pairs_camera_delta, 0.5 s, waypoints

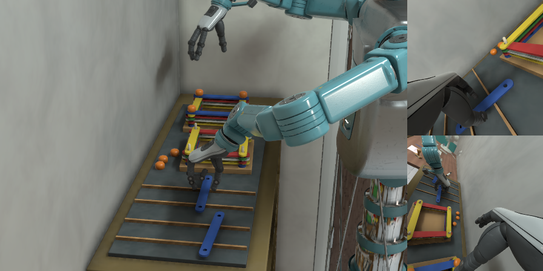R 19 -249 1906, 0 91 41, -73 28 -62, 96, tips 15 -12 123, 21 106 124, 4 106 125. L 1 128 1641, 1 91 40, 99 5 -13, 21, tips 15 -22 124, 15 -72 125, 7 -44 74. Base. Camera 834, -1 -91 -41

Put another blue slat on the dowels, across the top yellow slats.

R: position x=+0 y=+0 z=+0 | L: position x=+0 y=+14 z=+7 rotation rx=+0.0 ry=-0.1 rz=+0.0 grip=-8 thumb thumb_x=+0 thumb_y=-5 thumb_z=+0 index index_x=+0 index_y=+5 index_z=+0 middle middle_x=+0 middle_y=+0 middle_z=+0 | base forward=+0 left=+0 turn_left=+0.0
